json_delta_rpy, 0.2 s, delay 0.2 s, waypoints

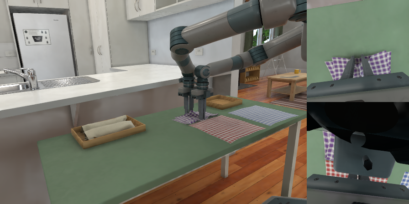R 556 181 14, 0 1 -100, 2 -100 -1, 4. L 659 188 13, 0 0 -100, 1 -100 0, 24. Base. Camera -260 1013 413, 82 -51 -25, -54 -84 -5

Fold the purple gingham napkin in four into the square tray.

{"right": {"position": {"x": 0.0, "y": -0.6, "z": -2.6}, "rotation": {"roll": -0.3, "pitch": -0.6, "yaw": -0.5}, "grip": 0.05}, "left": {"position": {"x": -0.3, "y": 0.6, "z": -3.4}, "rotation": {"roll": -0.3, "pitch": -0.1, "yaw": 0.0}, "grip": 0.16}, "base": {"forward": -0.1, "left": -0.2, "turn_left": 0.0}}
